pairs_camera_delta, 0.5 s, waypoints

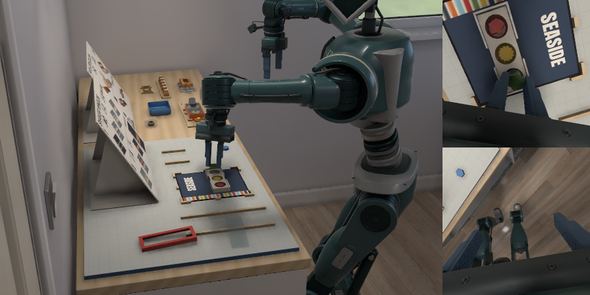R 175 -262 2072, 2 91 41, 39 -38 84, 110. L -24 48 1878, -5 98 21, -95 -12 30, 23. Base. Camera 871, -2 -91 -41

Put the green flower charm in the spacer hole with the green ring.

R: position x=+0 y=+0 z=+0 | L: position x=+2 y=+10 z=+4 rotation rx=+0.4 ry=+0.1 rz=-0.3 grip=-6 | base forward=+0 left=+0 turn_left=+0.0
